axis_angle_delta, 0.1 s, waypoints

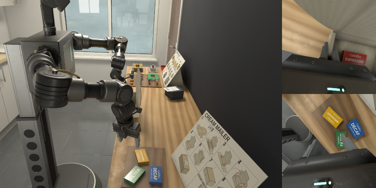R 457 -451 152, 14 24 -96, 85 -52 -1, 76. L 507 143 93, 50 0 -87, 0 -100 0, 9. Base. Camera 397 -1235 746, 12 90 -41, 99 -11 4

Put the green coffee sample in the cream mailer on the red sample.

right position: 0.7 -6.0 -3.7; rotation: -0.04 -0.04 -1.00 5.0; gripper: 7.5
left position: -0.1 0.0 0.1; rotation: -0.13 -0.01 -0.99 0.9; gripper: 0.0
base: 0.0 0.0 0.0
